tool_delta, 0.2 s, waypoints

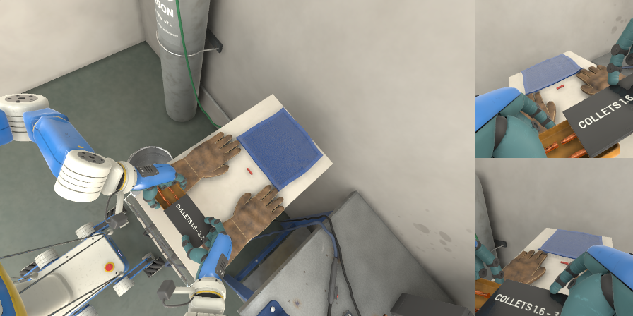R 40 598 23, -41 77 49, 77 0 64, 32, tips 15 14 125, 15 77 126, 6 45 63. L -33 631 108, 25 93 -28, -77 1 -64, 41, tips 16 -9 124, 15 -84 126, 6 -45 63. Base. Camera 728, 21 92 32, 98 -22 0

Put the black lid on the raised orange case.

R510500518500499499485t501520497i502480496m500500500 L500500500500500500486t501483498i501516499m500500500 B500500500
